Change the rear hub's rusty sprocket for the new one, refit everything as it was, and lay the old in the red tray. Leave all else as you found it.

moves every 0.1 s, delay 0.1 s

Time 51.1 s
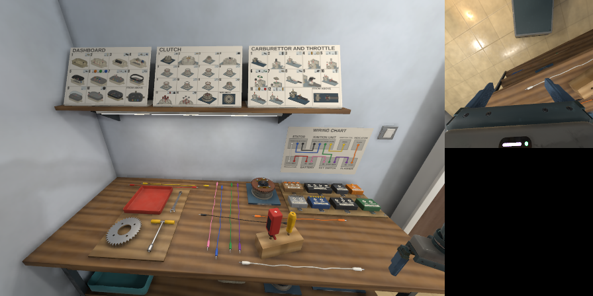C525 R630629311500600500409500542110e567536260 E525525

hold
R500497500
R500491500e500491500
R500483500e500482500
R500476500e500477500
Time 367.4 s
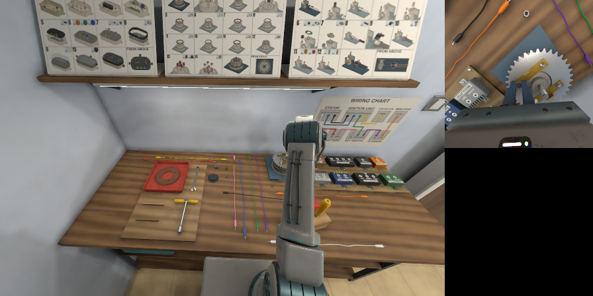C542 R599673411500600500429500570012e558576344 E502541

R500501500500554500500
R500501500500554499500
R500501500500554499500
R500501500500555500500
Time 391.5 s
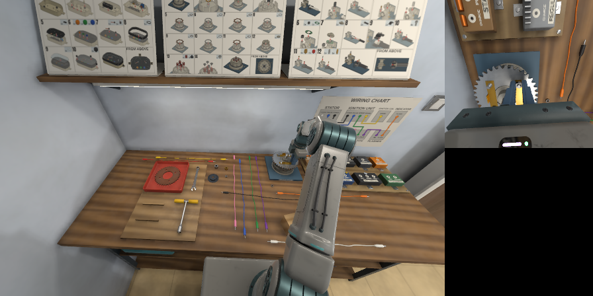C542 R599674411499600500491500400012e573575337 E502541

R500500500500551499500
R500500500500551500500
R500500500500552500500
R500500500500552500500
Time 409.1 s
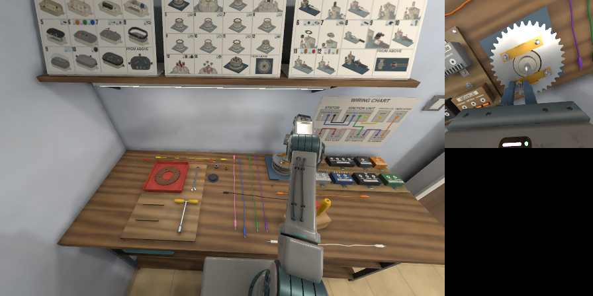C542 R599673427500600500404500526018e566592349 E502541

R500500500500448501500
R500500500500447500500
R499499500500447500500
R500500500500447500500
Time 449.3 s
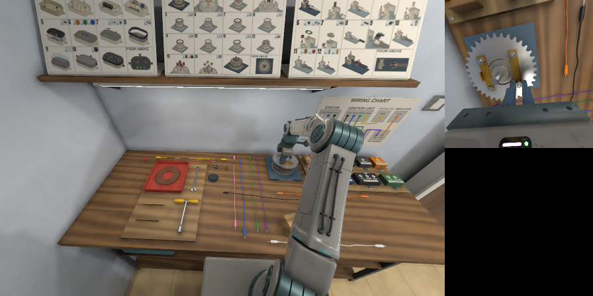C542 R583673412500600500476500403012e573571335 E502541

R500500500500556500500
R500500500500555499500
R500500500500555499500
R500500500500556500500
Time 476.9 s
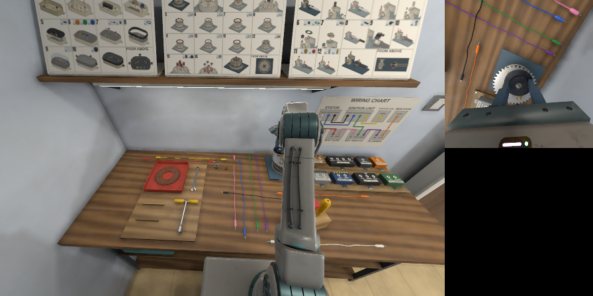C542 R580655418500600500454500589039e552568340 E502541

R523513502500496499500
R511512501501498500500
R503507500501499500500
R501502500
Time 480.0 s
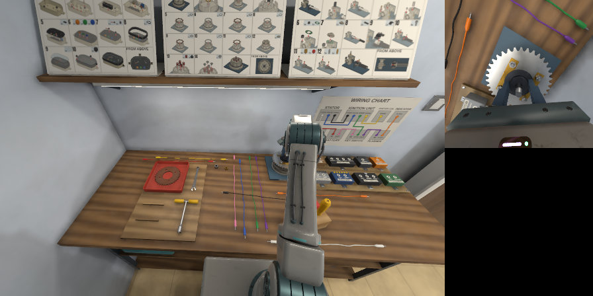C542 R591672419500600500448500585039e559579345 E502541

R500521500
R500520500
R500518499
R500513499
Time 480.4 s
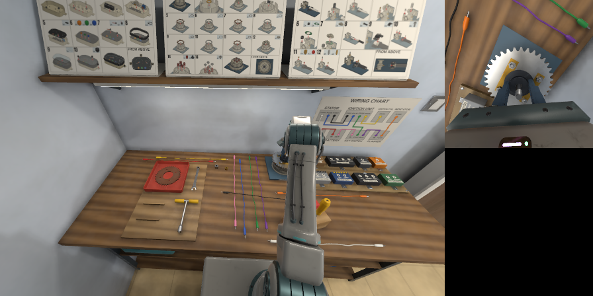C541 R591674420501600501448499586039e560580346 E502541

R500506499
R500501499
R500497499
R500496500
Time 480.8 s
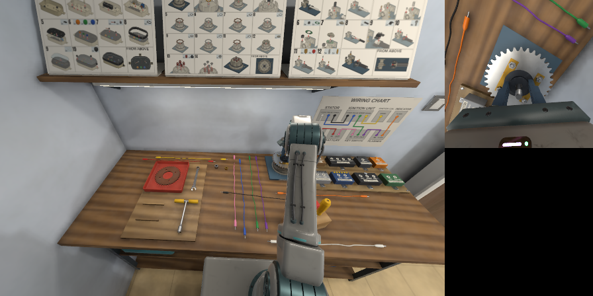C542 R591673419500600501448499586039e559579345 E502541

hold
hold
R500496500499499500510
hold
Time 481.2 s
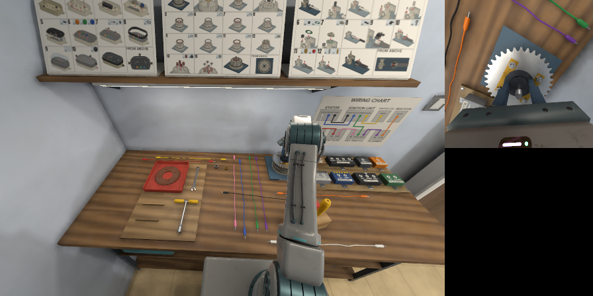C542 R591673419500600501448499585045e559579345 E502541

hold
hold
R499496499
R499488499
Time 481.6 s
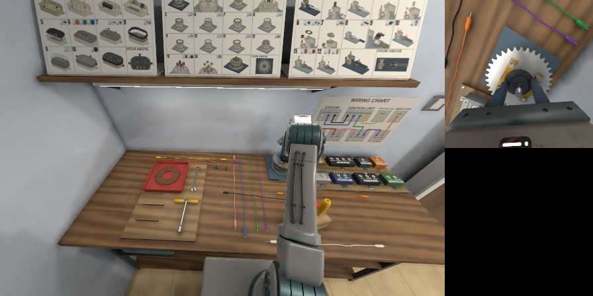C542 R591672419500600500447500585049e559579345 E502541

R497478500
R493469501
R483465501500499500486
R472466501500498500500
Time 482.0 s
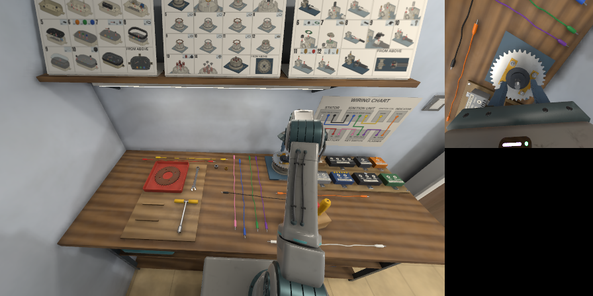C542 R589662419500600500447500585049e558575343 E502541

R460473502500497500500
R452482502500496500500
R448491502500495500500
R447498502500494500500
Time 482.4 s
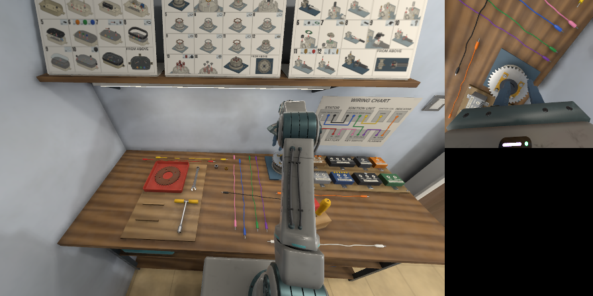C542 R574652420500600500444500583035e549567339 E502541

R446503502500494500500
R446506502500494500500
R446509501500493500500
R447511501500493500500
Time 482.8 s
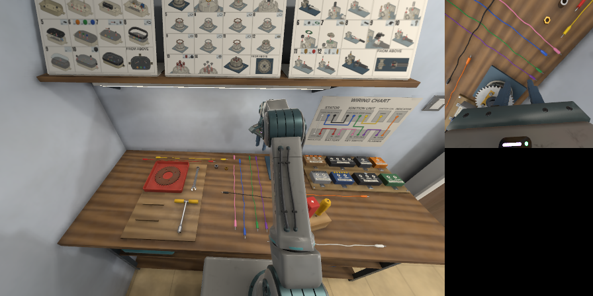C542 R548653420500600500436500577035e539564338 E502541

R448514501500493500500
R448517501499493501500
R449519500500493501500
R450520500500493500500
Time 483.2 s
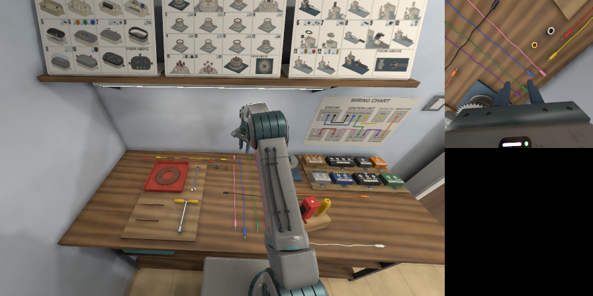C542 R525660420500600500428500569035e529567339 E502541

R451522499500493500500
R452525499500494500500
R454527499500494500500
R455530499500495500500
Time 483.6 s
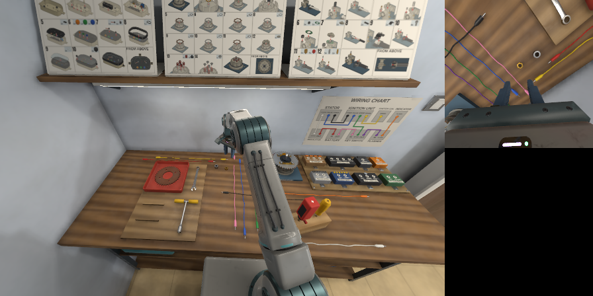C542 R507668420500600500422500563035e519572341 E502541

R461532499500496500500
R470532499501496500500
R481528499501497501500
R490521499500498501500
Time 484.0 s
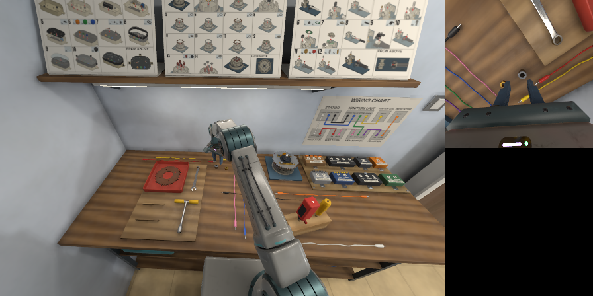C542 R489683419501600500418500557035e510582344 E502541

R496513500
hold
hold
hold
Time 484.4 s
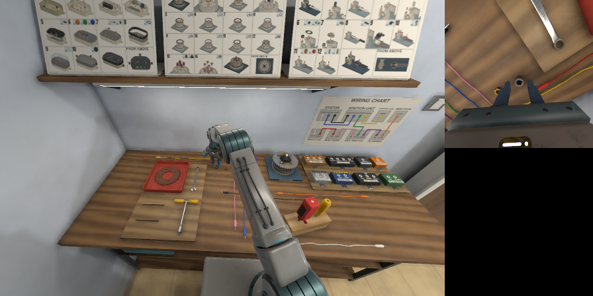C542 R488688419500600500417500556035e509586345 E502541

hold
R500504501
R500509501
R500512500
R500512500
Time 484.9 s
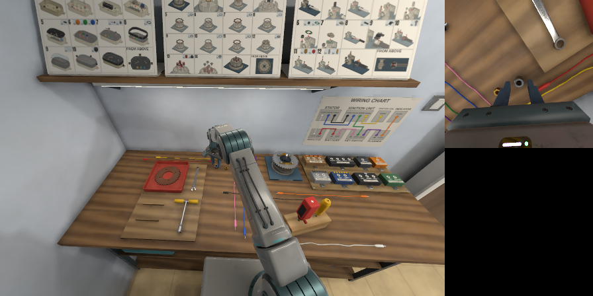C542 R488690419500600500417500556035e508587346 E502541

R501510500
R501509500
hold
hold
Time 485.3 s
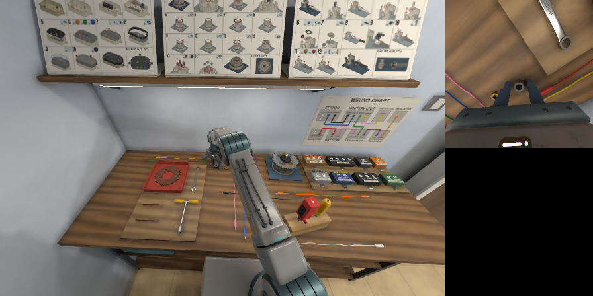C542 R488694419500600500417500556035e508590347 E502541

hold
R500500500500500500464
hold
hold
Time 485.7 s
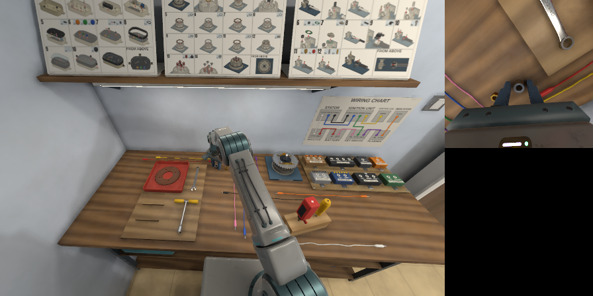C542 R488694419500600500417500556035e508590347 E502541

hold
R500496500
R501488500
R507478500500499500500
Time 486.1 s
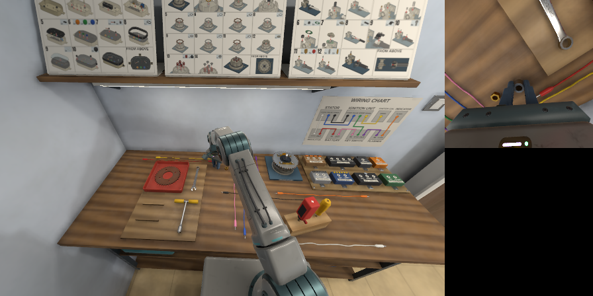C542 R488693419500600500417500556021e508590346 E502541

R516469500500498500500
R526464501500497500500
R536464501500496500500
R543468501500495500500
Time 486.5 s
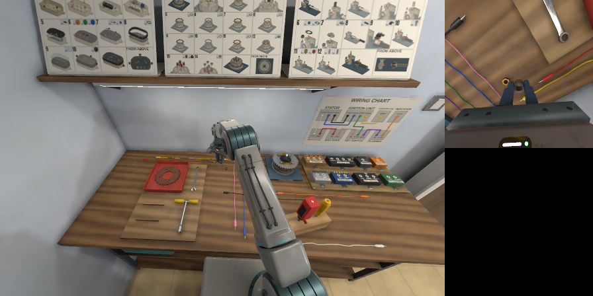C542 R496680420500600500415500553021e512581344 E502541

R547472501500494500500
R549475500499493500500
R550477500499492500500
R551480500500492499500
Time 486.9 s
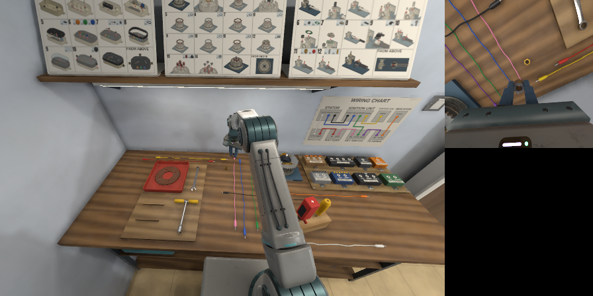C542 R516669420499600500411500545021e524572342 E502541

R552482500500491499500
R552483500500491500500
R553485500500491500500
R554486499500491500500
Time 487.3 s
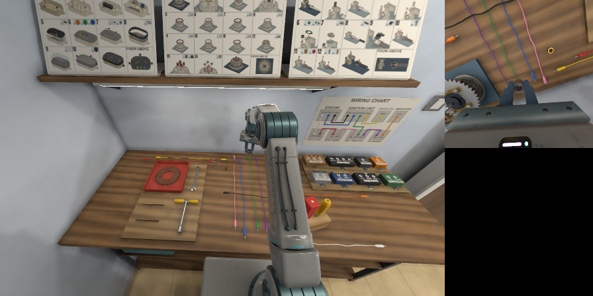C542 R535662420500600500406500534021e536567340 E502541

R554487499500491500500
R554489498500492500500
R554492498499492500500
R554495498499493500500
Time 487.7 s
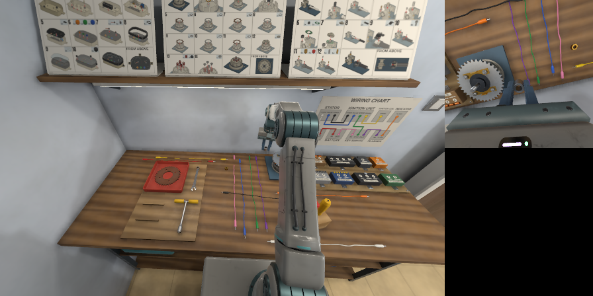C542 R561656420500600500402500520021e548566339 E502541

R555498498500493499500
R551501497501494499500
R544507497500495500500
R532511498500496500500
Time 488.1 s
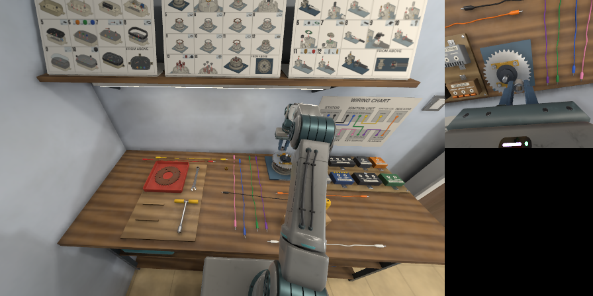C542 R581655420500600500401500511021e559569339 E502541

R519513499
R508509500
R502505500
R500502500500499500500
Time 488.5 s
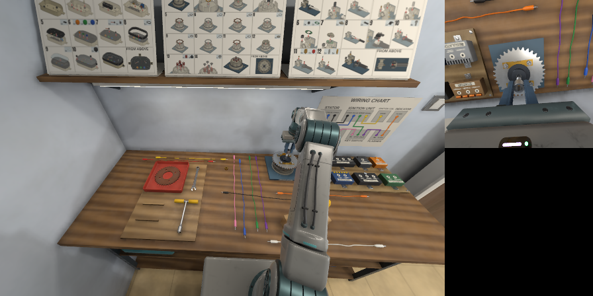C542 R591660419500600500400500508021e565573340 E502541

hold
hold
R500501500
R500502500
R500505500
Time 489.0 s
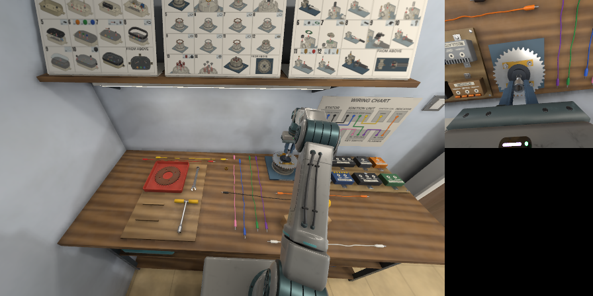C542 R591660419500600500400500507021e565574340 E502541

R500506500
hold
R500501500
hold
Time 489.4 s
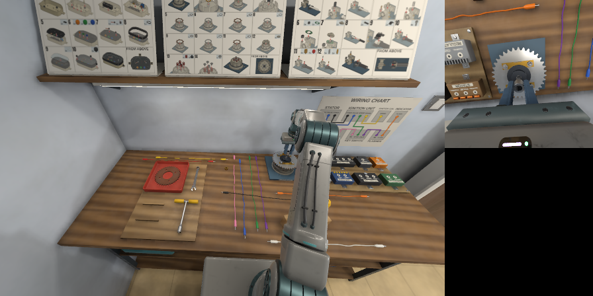C542 R591662419500600500400500507021e565574340 E502541

hold
R500504500
R500508500
R500510500
R500509500
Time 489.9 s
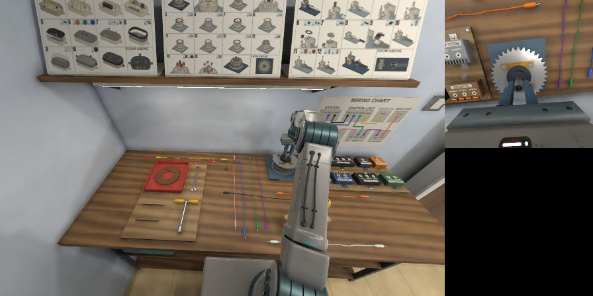C542 R591665419500600500400500507021e565575341 E502541

hold
R500504500
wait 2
R500502499
R501501498
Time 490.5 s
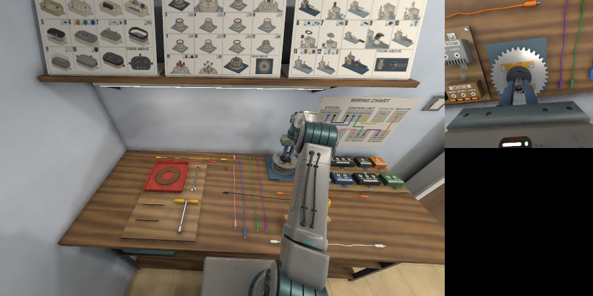C542 R591666420500600500400500507021e565576341 E502541

hold
hold
R500499502
R500499504
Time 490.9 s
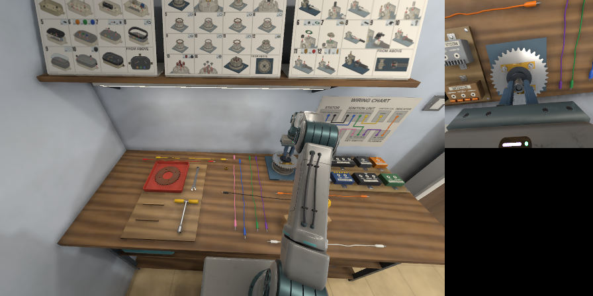C542 R591666419500600500400500507021e565575341 E502541

R500500504
R500500503
R499500501
R498500499
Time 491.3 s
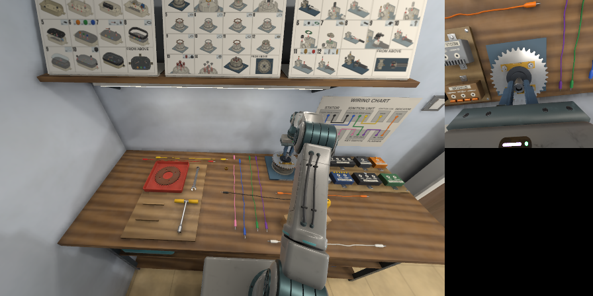C542 R591666420500600499400500507021e566577342 E502541

R498500498
hold
R500501500
R501502501
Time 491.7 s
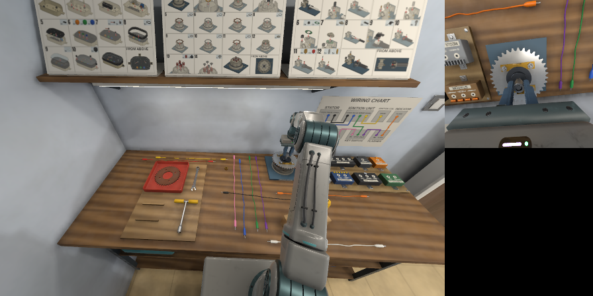C542 R591666419500600500400500507021e565575341 E502541

R501502501
hold
hold
R500505500
R500510500
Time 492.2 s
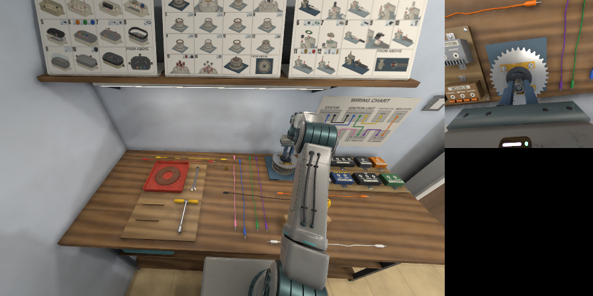C542 R591667419500600500400500507021e565576341 E502541

R500511500
R500506500
R500502500
hold
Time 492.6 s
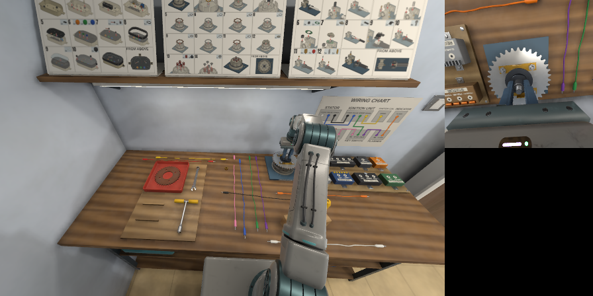C542 R591670419500600500400500507021e566577342 E502541

hold
R500501500500500500513
hold
hold
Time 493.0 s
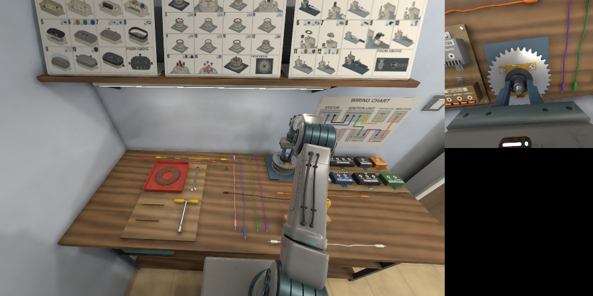C542 R591670419500600500400500507034e566577342 E502541

R500500500
R500496500
R500489500
R499480500
R499474500
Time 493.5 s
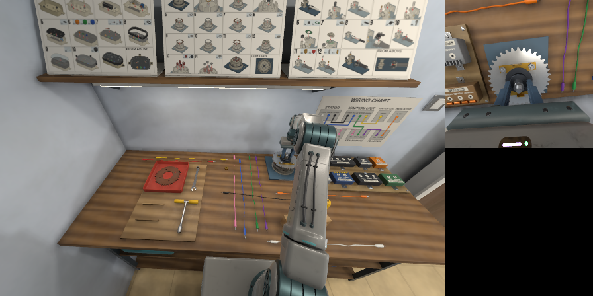C542 R591669419500600500400500507034e565577342 E502541

R492476500
R481482500500499500500
R467489500500497500500
R457494500500495500500
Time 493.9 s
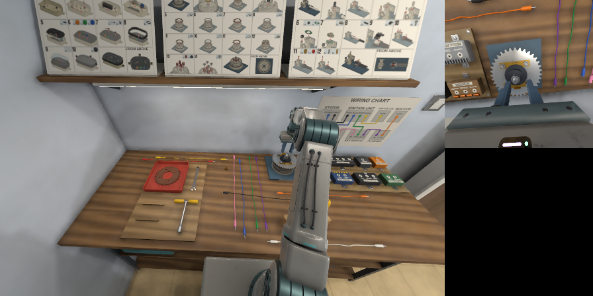C542 R587659419500600500400500506034e563572339 E502541

R450500499499493500500
R447504500500492500500
R447508500500491500500
R448510500500490500500
